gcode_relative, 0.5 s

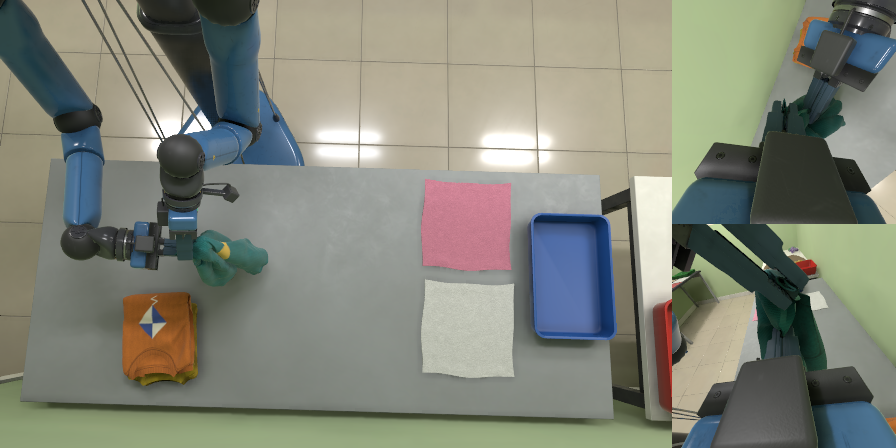R 482 118 364, 1 98 -22, 100 -1 0, 5. L 494 118 433, 65 -13 -75, -76 -22 -62, 10. Base. Camera 603 416 1452, -17 0 -99, -4 100 1

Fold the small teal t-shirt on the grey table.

T1 G91 G1 X0.7 Y-9.9 Z6.3 A-0.8 B0.1 C-0.1 S0.0
T2 G91 G1 X-0.3 Y0.0 Z-0.2 A0.0 B0.0 C0.0 S44.6
